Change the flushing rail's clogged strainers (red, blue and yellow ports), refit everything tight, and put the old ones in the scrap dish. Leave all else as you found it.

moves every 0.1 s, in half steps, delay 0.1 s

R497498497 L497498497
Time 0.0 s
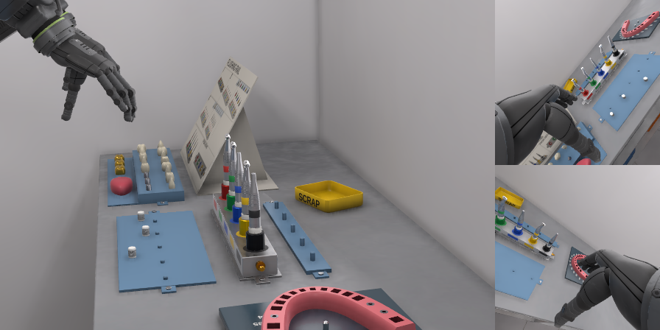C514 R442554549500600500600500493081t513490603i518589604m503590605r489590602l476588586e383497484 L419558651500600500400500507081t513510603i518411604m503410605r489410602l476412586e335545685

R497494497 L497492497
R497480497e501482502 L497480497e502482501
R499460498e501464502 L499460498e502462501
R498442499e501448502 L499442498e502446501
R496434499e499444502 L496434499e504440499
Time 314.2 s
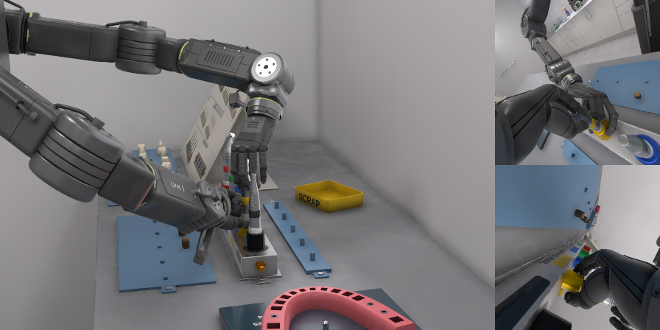C514 R497614593578540548448500585028t513519604i520560606m506559605r492534556l482533550e443558497 L496595593500600499545501589008t515471604i519449605m503452605r490455602l477453591e445540646

Rt500505499i499495499m500498499
Rt501512497i499490498m500494498r500500498l500500498
Rt502519494i499487497m500490496l501500498 L496496499502496500500t496487495i499508497m500504498
R498498502500504500500t502519494r500500497 L496496499502486500500t499496499i500502499m500501499e499492514
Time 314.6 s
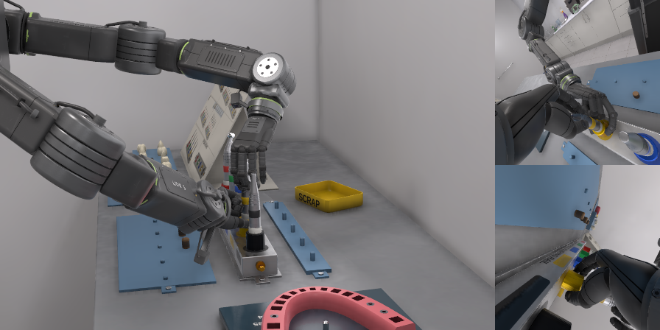C514 R497614593578541548447500585025t513521604i520559606m506557605r492534555l482533549e444557497 L496595593500600499546501589008t515471604i519449605m503452605r490455602l477453591e445540646

R496498501500510500500t502520494i499487497m499490497l501501498 L496496499502468500500t500501500i500499500m500499500r500499500l500499500
R495498503502518500500r500500498 L498498500500442500500t500501500i500499500m500498500r500498500l500498500
R493498505502526500500r500500498l500500498 L496498499500418500500t500501500i500498500m500498500r500497500l500497500e485484595
R493498505500534500500 L496498501500394500500t500501500i500498500m500497500r500497500l500497500
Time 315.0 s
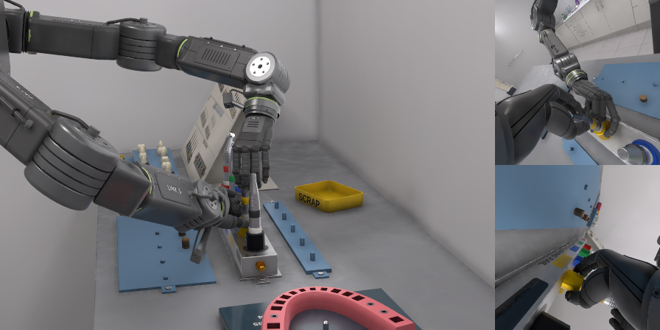C514 R497614593580541543453500588024t513521604i520558606m505556605r492534552l483534547e441560496 L497595592500600500527500596013t515474605i519448605m503451605r490454602l477452591e444539651

R493498505500538500500i498489497r500500498l500500498 L496498501500380500500t499505500i500494500m500492500r500492500l500493500
R496498501498538498500e434582516 L494496501498382500500t498509499i499493500m500490500r500487500l500488500e488414555
R496498499500536498500t503522493m500493497r500500498l500501498e418596538 L494496501496390497500t498507500l500490501
R498498500500534498500 L494496501496400497500t498503500m500496500l500493500e502384480
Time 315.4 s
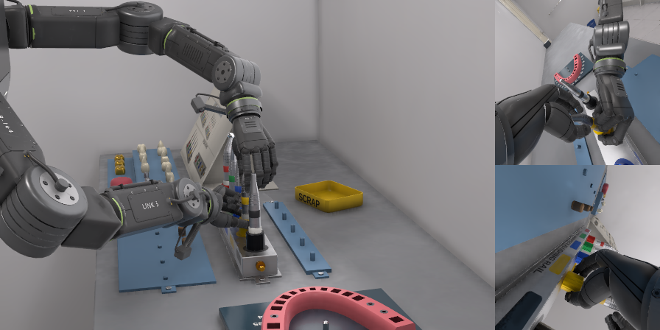C514 R497614593587541527471500596024t512520605i520557605m505555605r492534550l482533545e430576497 L497596592500600502465498593026t514480604i518441605m503442605r490444602l477443591e442532666

R496498499500532500500 L494498501496404499500e503424474
R496498499500532500500t502522493r500501499l500501499 L492498499496406501500e502482488
R496498501500534500500 L496498499496400499500e505528495
R495498503500538498500 L500496500498386498500
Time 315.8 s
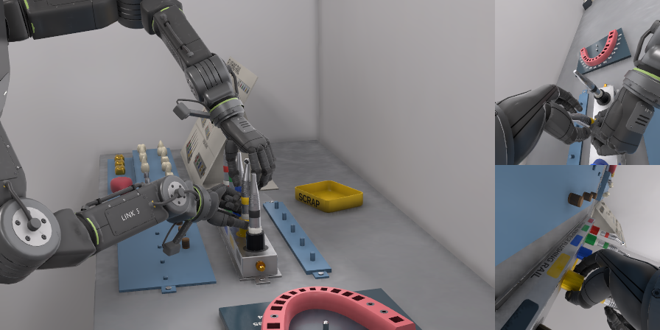C514 R497614593590541511488500599023t512521604i520557605m505556605r492534548l482535543e418589504 L496596593499600501422498562029t513482604i518440605m503440605r490440602l476438591e442517664

R495498503500542498500r499501499 L502494500499372496500t500495500i500504500m500504500r500505500l500505500
R495498503500544498500 L502494500501364496500t500494500i500505500m500505500r500506500e520526424
R495498503500544500500 L500496500501364496500i500505500m500505500l500506500e519516406
R496498501498540500500 L498496500500374498500t500495500i500505500m500505500r500506500l501505500
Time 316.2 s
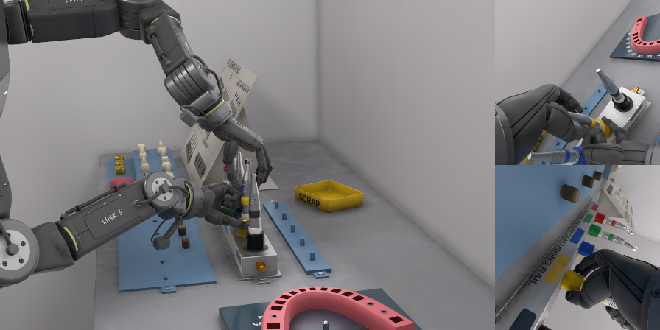C514 R497614593591541491510499600023t512521604i520557605m505556605r491535548l482535543e407598517 L496595593499600500400499498021t513477605i518444605m503443605r490444602l476442591e444522659

R496498501498536500500 L496498499500392498500t500496500i500505500m500505500r500506500l501505500e511508404
R496498501498528500500e471512560 L496498499502416500500t500498500i500505500m500505500r500506500l500505500e505490416
Rt502512497i499493498m500494498 L496498499502448500500t500501500i500505500m500505500r500506500l500504500
R496498501500506500500t500502500i500498500m500499500e509500498 L496498499502484500500i500502500m500505500r500506500l500504500
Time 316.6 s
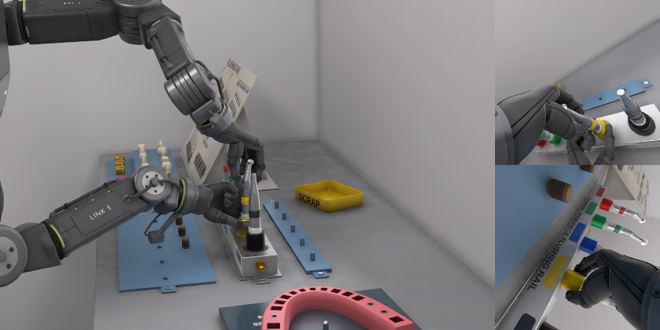C514 R497614592587541474528500596023t512522604i520558606m505556605r491535548l482535543e399603530 L496595593500600500418500443013t512475605i518449606m503449605r490451603l477448591e446523644

R496498499500494498500t500499500i500501500m500501500e522494471 L496500499500522500500i500500499m500505500r500506500l500504500e501504518
R496498499500482498500t500498500m500501500 L496500499500558500500m500506500l500504500e498510557
R496498499500472500500t500498500i500501500m500501500 L496498499500586500500t501492498i500505499m500502499r500502499l500504500
R496498497500464500500t500497500i500502500m500502500 L498498500500610500500t502485496i499509498m501503498
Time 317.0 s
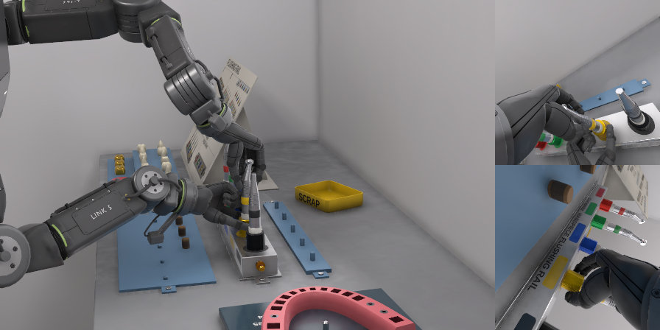C514 R497614592589541477525500597028t512519604i520560606m505558606r491535548l482535543e401602528 L496595593500600500411500454012t512476605i518449605m503453606r490457603l477453592e446522644

R496498497500460500500t500493500i500507500m500507500r500500501l500500501 L496498499500626500500t502479492i499513496m501504496
R499498496500456500500t500493500r501498503l501498503 L496500499500634500500t501482494e482492586
R501500496500458500500t500496500i500504500r500499505l500498504 L496500499498634500500
R501500494500460500500r500499503l500499502 L496498499498624500500t501482493i499513495m500506497
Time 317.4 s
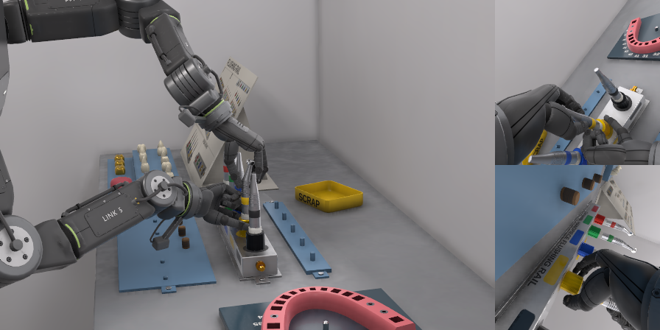C514 R497614593591540497503500600040t512513605i520566606m505565606r492534550l482534545e409597515 L496595593499600501402499521009t513472604i518450606m503452605r490458602l477455591e444522659

R499500494500464500500i500499500r500500502l501499502 L498498500498612500500
R499498496500466500500r500500502l501499502 L498498500498604500500
R496498497502466500500 L500498500498602498500
R498498498502466502500r500500502 L500498500498604498500e499598508
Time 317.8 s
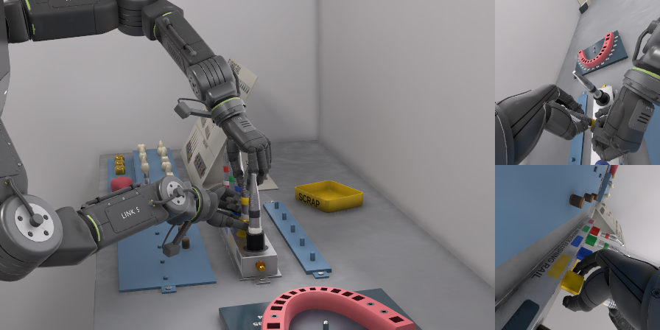C514 R497614593590540516483500598041t512513604i520566606m505565606r492534553l482532548e419587503 L496596593499600501434498575008t513472604i517450606m502453605r490458602l477455591e442521666

R498498498500464502500r500500502l500500501 L498498500498614500500
R501498496500462502500t501502500i500497500m500497500l500501502 L498498500498624500500t499482493i500514495m501504498
R501500494500462500500t501505500i500494500m500494500 L496498499498626502500
R503500492500464500500 L496498499496618501500
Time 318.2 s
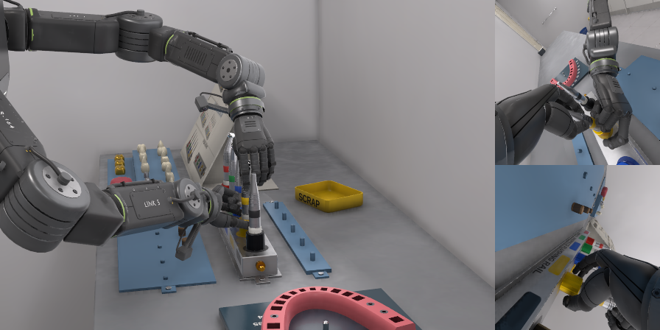C514 R496614594585541534463500593039t512513605i520564606m505564606r492534555l482533550e431574497 L497595593500600501491499600008t516472604i518449606m503455604r490458602l477455591e442536665

R501500492500472500500t500505500i500493500m500494500 L492498499498594502500t496482494i499516494m500501500e518510389
R501498494500478502500t500504500i500493500m500494500 L494498501498570500500e513492405
Rt500504500i500495500m500494500 L494498501500542500500t493483494
Rt500504500i500498499m500499499
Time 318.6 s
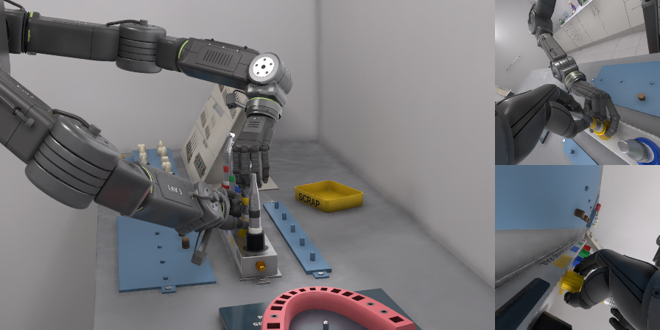C514 R497614593579540547449499586027t513519605i520559606m505557606r492534555l482533550e442560496 L497595593500600499540501591006t518471604i518449606m503456604r490458602l477455591e444540650

R496498499498498500500t500505500m500500499 Lt492484493i499517493
Rt500506499i499491498m500495498l500500499
Rt501513497i499486497m499489497r500500498l500500498 Lt490484493m501499501
Rt502519494i498482496m499486495
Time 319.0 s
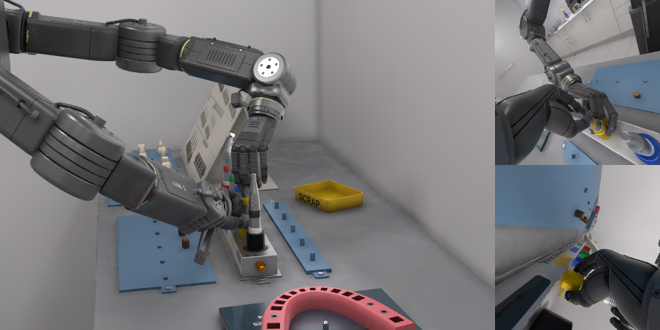C514 R497614593578541548448500585025t513521605i520559606m505557606r492534555l482533550e443557497 L497595593500600499545501589005t518471604i519449606m503457604r490458602l477455591e445539645

Rt503529488i497478493m499483492r500500497l501500498 Lt494491497i499510497
Rt505540478i496473489m499478488l501500498 Lt500499500i500501500m499500500
Rt505540477i496472488m499478488r500500498 Lt500501500i500499500m500499500r500499500l500499500
R494498499r500500498l500500498 Lt500501500i500499500m500498500r500498500l500498500
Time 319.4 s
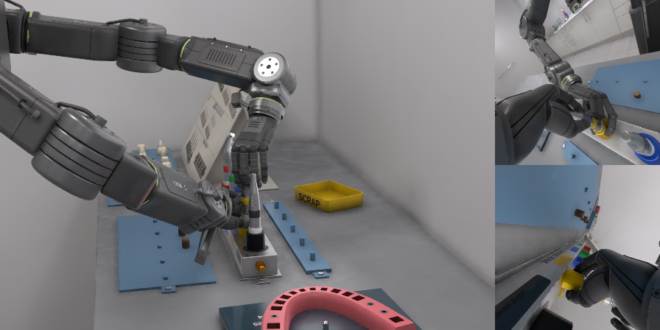C514 R497614593578541548448500585021t513523604i521558606m506555605r492534552l483533547e444557497 L497595593500600499546501589007t518472604i519448607m503456604r490458602l477455591e445539645

Rr500500498l500500498 Lt499502500i500498500m500497500r500497500l500497500
Rr500500498 Lt499503500i500498500m500496500r500496500l500496500
Lt497508500i499493499m499488501r500492500l500488500
Rt506539478r500500498l500501498 Lt496513500i499490499m500481501r500482500l500483500
Lt496516500i499486499m500479500r500479501l499482501
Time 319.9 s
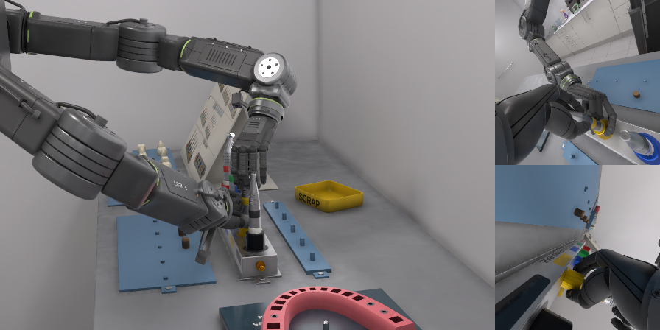C514 R497614593578541548448499585020t513523604i522557606m507554605r492534550l482533545e444557497 L497596593500600499546501589015t517476604i519444606m503451604r490453602l477450592e445539645

Lt497511500m501485500l500486500
Li500495500m500493501r500491500
Rr500501499l500501499 Lm500498501l501496499
hold
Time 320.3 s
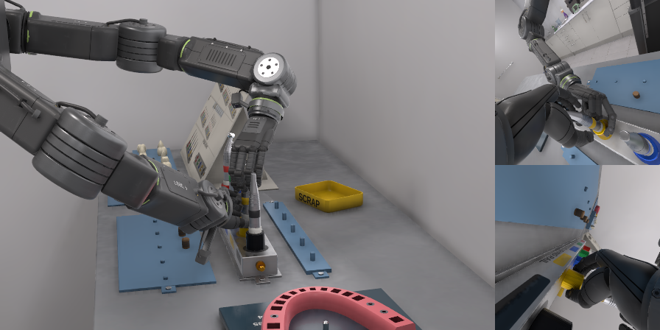C514 R497614593578541548448499585020t513523604i522557606m507554605r492534548l482534544e444557497 L497596593500600499546501589046t514490604i518431605m503431605r489432603l476430592e445539645

Lt499500500r500499500
R492500499500502500500 L494492499
R492500501500510500500r499501499 L494484499
R491500502500518500500 L494474499
R489500504498530498500 L494470501500498498500
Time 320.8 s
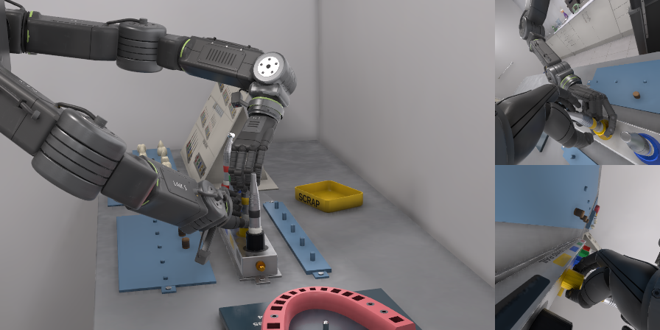C514 R498614593578541547449499586020t513523604i522557606m507554605r492535547l482535543e443558497 L497595592500600499546501589047t513491604i518431606m503431605r489431602l477429591e445539646

R489498504498536498500 L496462501500494500500
R489498502498542498500t507541477m497481490r500501500 L495450503500486500500
R492498501498546500500 L495432503500478500500
R492498501498548500500e388624557 L493416505500470500500
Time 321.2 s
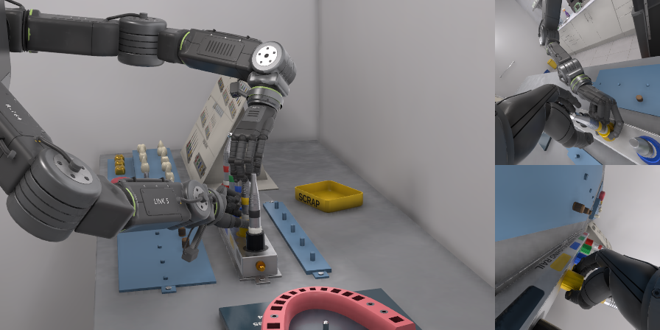C514 R497614594585541534463499593020t513521604i522555606m508552605r491535547l482535543e433573497 L497589592500600500543500590047t513491604i518431606m503431605r489431602l477429591e445536648

R490500498498548500500 L493412503500466500500
R490500498498548500500 L493422503500468500500
R490500498498548500500e430564558 L494442501500476500500e496464524
R490500500498550500500e406574601 L494466501
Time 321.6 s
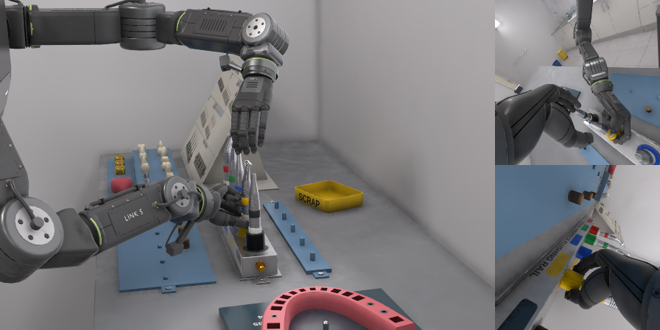C514 R498614593590541512487499599020t514521604i522554606m509552604r491536547l482535543e417590506 L497576592500600500527500596047t513491604i518431606m503431605r489431602l477429591e445529656

R490500500498550500500e406568615
R490500500500550500500t508542476i495477490e404562625
R488500498498544502500e431538599
hold
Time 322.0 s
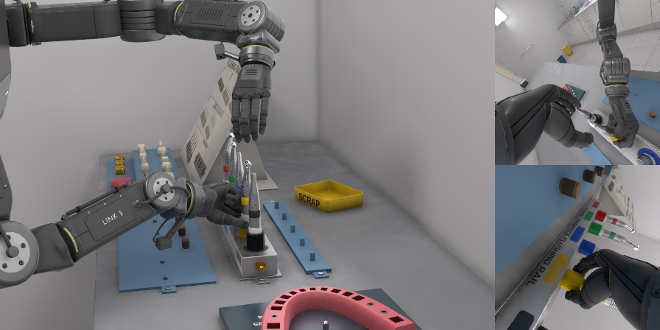C514 R498614593591540490512499599019t513521604i520554605m509551604r491536546l482535542e405600521 L497572592500600500521500598047t513491604i518431606m503431605r489431602l477429591e444526658

R486498497
hold
hold
hold
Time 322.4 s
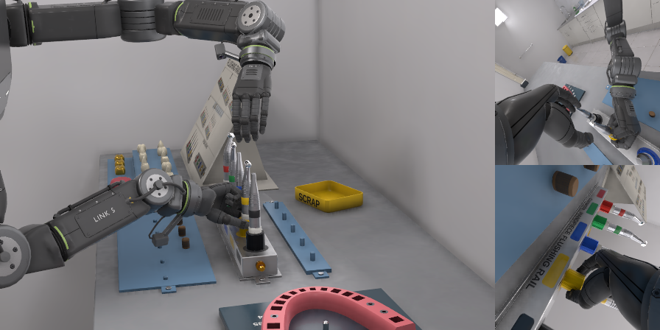C514 R499614593589539479523500597017t512522604i515552605m507550604r491536546l482535542e400602528 L497573592500600500522500598047t513491604i518431606m503431605r489431602l477429591e444526658

hold
hold
L492496501
L490496500
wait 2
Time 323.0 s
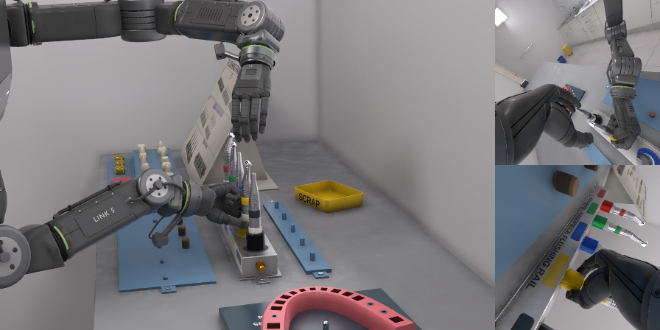C514 R499614593590539479523500597017t512522604i515552605m507550604r491536546l482535542e400603529 L497572592500600500522500598047t513491604i518431606m503431605r489431602l477429591e444526659

L492496501
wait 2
Rt508540479i501479491m497485492
Rt503519494i501490497m498493497
Rt500499500i499500500m501500500
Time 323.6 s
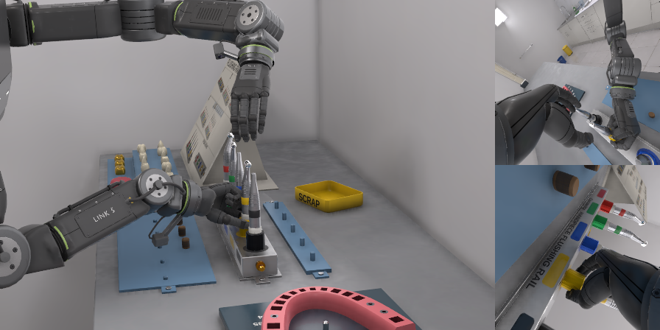C514 R499614593590539479523501597017t512522604i517553605m504550604r491536546l482535542e400603529 L496572592500600500522500598047t513491604i518431606m503431605r489431602l477429591e444525659

Ri498500500m503502500
Rt500499500i499500500m501502500
Rt501499499i499500499m501501499r500500499
Rt501497500i499501499m501502499
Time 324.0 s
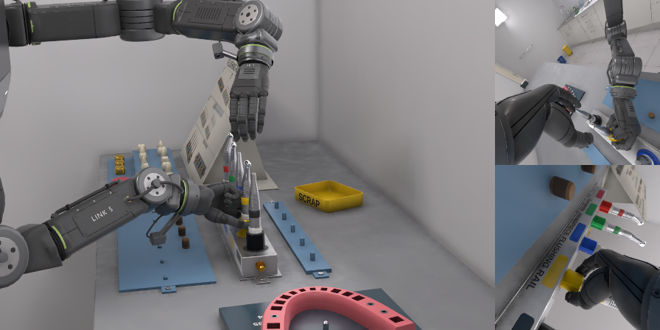C514 R498614593589540478524500597024t512519604i516557606m506554606r491536547l482535543e400603529 L496572592500600500522500598047t513491604i518431606m503431605r489431602l477429591e444525659

Rt501493500i500508499m501510499r500500502l500500502
Rt501491500i501508499m500511499r500499503l500498504
Rt500495500i502506500m499508500r500498506l500499503
Rt500499500i502502500r500499503l501498504
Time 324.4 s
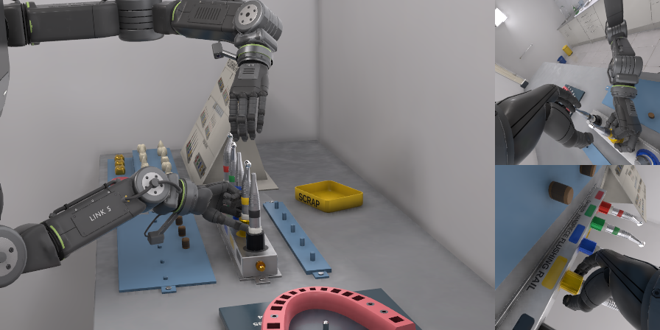C514 R497614593589541478524500597040t513512604i517564605m506564605r492535549l481534545e399603529 L496572592500600500522500598047t513491604i518431606m503431605r489431602l477429591e444526659

Ri502501500l500500503
Ri502500500r500500502
R498498500500496500500l500500501
R498498500500488500500l501499502
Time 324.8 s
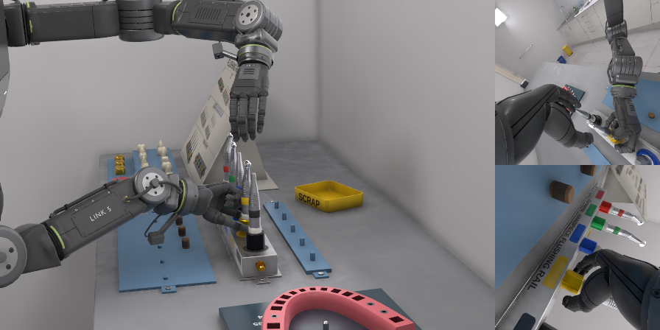C514 R497614592589541478524500597041t513512604i519566605m506566605r492534552l481534548e399603529 L496572592500600500522500598047t513491604i518431606m503431605r489431602l477429591e444526659

R498498498500474500500r500500502
R498498498500462500500
R499498496500454500500
R497498495502452500500r500500501
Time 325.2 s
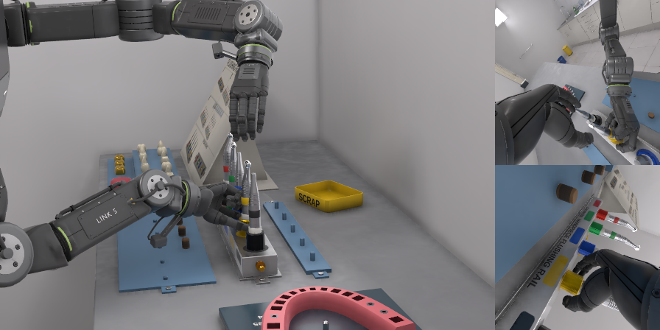C514 R497614593591541491510500599041t513512604i520565605m506566605r492534554l482532550e404600522 L496572593500600500522500598047t513491604i518431606m503431605r489431602l477429591e444526659

R497500493502450500500
R499500494500450500500
R499500492500462502500
R501500492
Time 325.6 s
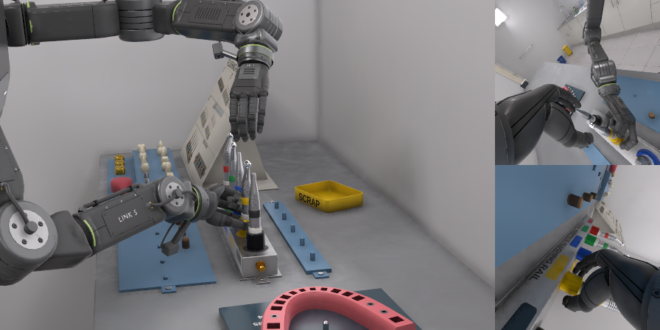C514 R497614593590540516483500598041t513512604i520565605m506566605r492534555l482532550e417590505 L496572592500600500522500598047t513491604i518431606m503431605r489431602l477429591e444526659

hold
R498498500500496500500t500501500i500499500m500499500
Rt500505500i500495500m500495500
hold
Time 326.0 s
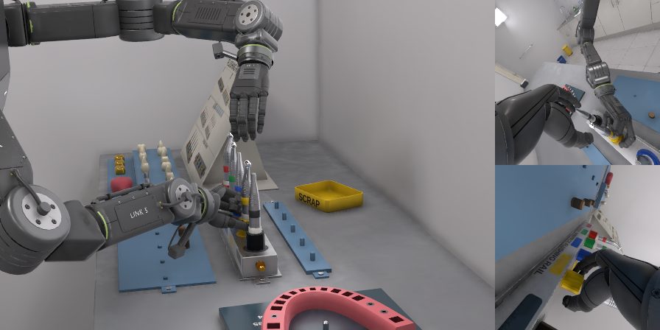C514 R497614593589541521477500597040t513513604i520565605m506565605r492534555l482532550e423583500 L496572592500600500522500598047t513491604i518431606m503431605r489431602l477429591e444526659

Ri500495500m500496500
Rt500504500i500495500m500496500
Ri500495500m500496500
Rt500503500i500500499m500496500
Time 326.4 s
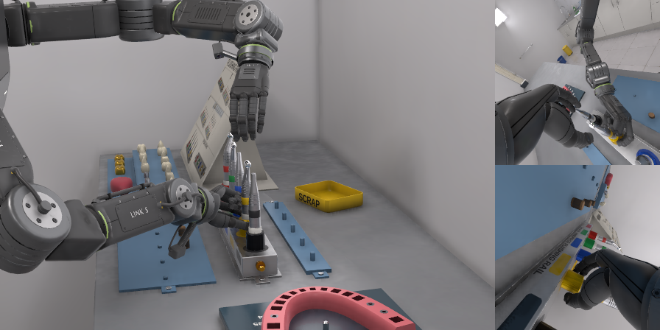C514 R497614593589541522476500597029t513518604i520560606m505560605r492534555l482532550e423583500 L496572592500600500522500598047t513491604i518431606m503431605r489431602l477429591e444526659

Rt500504500m500495500
Rt500502500i500497500m500499500
Rt502519494i499487497m499491496r500500499l500501498
Rt504534485i498478494m499483492r500500498l501500498
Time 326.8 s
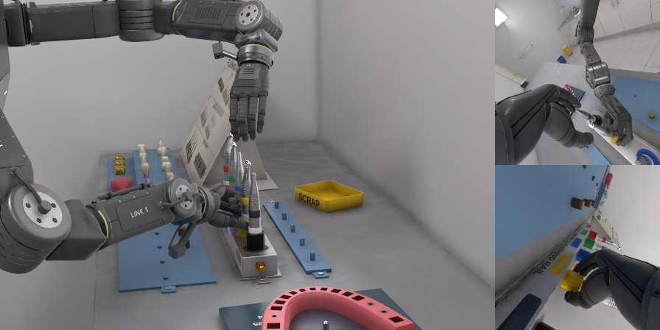C514 R497614593589541522476500597027t513520604i520560605m506558606r492534555l482532550e423583500 L496572592500600500522500598047t513491604i518431606m503431605r489431602l477429591e444526659

Rt505541478i497475490m499479489l501500498
Rt505539479r500500498l501500498
R494498501500506500500t506540478i495475490m498480490r500500498
R492500501500514500500r500500498l500500498
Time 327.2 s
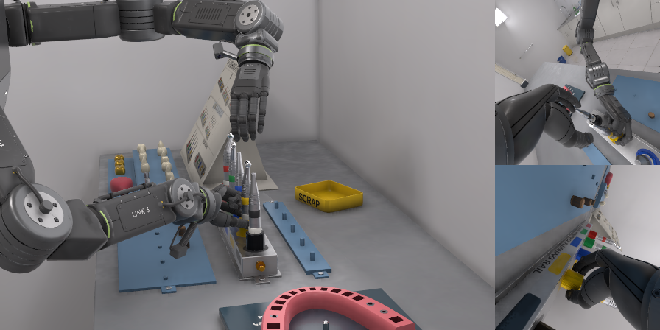C514 R498614593589541522476499597021t513523604i524557605m508555604r492534553l483533548e424583500 L496572592500600500522500598047t513491604i518431606m503431605r489431602l477429591e444526659

R491500502498526500500t505541477r500500498l500500498
R491500502498536500500
R491500502498544502500t506542476m496482491r500500498l500500498
R494502501498550502500
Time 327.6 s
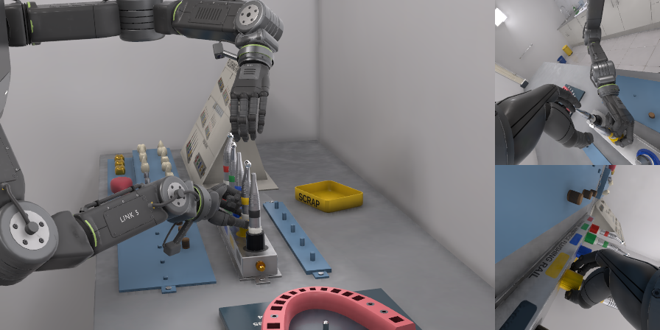C514 R498614593591540510490499599021t513521604i527556605m509554604r492534550l482533546e417590506 L496572592500600500522500598047t513491604i518431606m503431605r489431602l477429591e444526659

R494502501496552501500
R494502501496552499500t508543475i489476490r500501498l500501499
R490502498496542499500
R490500498498528500500
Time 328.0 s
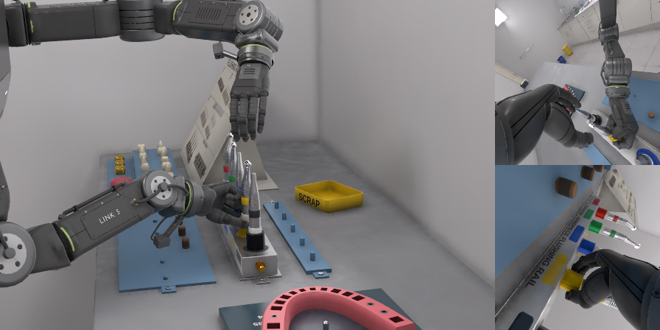C514 R498614593590541486516499599020t512521604i521555605m509553603r492535547l482534544e405600521 L496572593500600500522500598047t513491604i518431606m503431605r489431602l477429591e444526659

R488500498t509542475i498479491m495484492r500501500l500501499
hold
hold
hold
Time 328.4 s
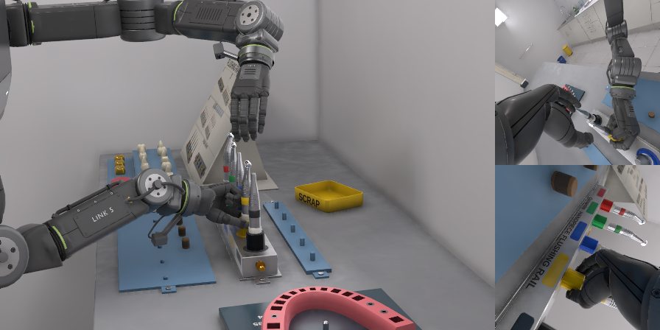C514 R498614592589539478524500597017t512523604i517554605m503551603r492537546l481535543e399603529 L496572593500600500522500598047t513491604i518431606m503431605r489431602l477429591e444526659

Rt506529488i500486496m501491496 L494498499500488500500t500496500i500504500m500504500r500504500l500505500
R484498499503500505500t501507498i500497499m501498499 L494498499500476500500t500495500i500505500m500505500r500505500l500506500
R464494499503492505500t500499500i500501500m501501500 L494498499500452498500t500495500m500505500r500505500l500506500
R439488499504484503500t500501500i499499500m500499500 L494498499500432498500t500496500i500505500m500505500r500505500l500505500
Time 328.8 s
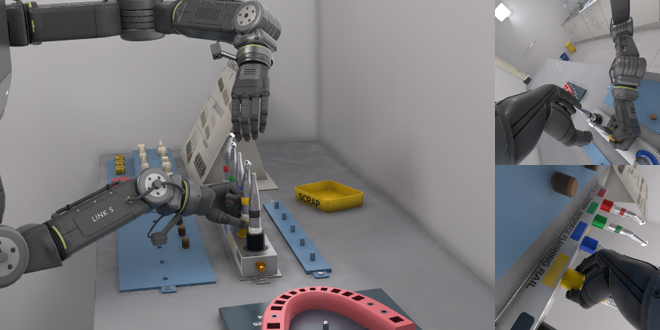C514 R498614592589540477524501597020t512522604i518556605m503552604r492537547l481535543e399603530 L496572593500600500514500599040t513487604i518435606m503434605r489434602l477433591e444525660

R410478492502470502500t501500500i500497499m500498499 L494496501500412498500t500496500m500504500r500504500e478454555
R396472479502462502500t501500500i500496499m500494497 L494494501498398500500t500496500m500501500
R409466441499460504500t500494499i500503499m500497496l500500501 L494496499498388500500t501483497i499510498m500504499e477396514
R438466407501460506500t500489500i501512500m501510500r500500503 L499498496498386500500t500499500i500502500m500501500
